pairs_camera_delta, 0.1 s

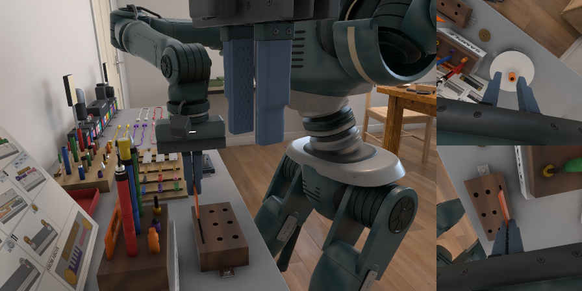R -43 72 571, 4 95 32, -99 9 -15, 2. L 29 -18 257, 3 95 31, 50 25 -83, 27. Base. Camera 354, -5 -95 -30

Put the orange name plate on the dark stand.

R: position x=+3 y=+14 z=+2 grip=-2 | base forward=+0 left=+0 turn_left=+0.0
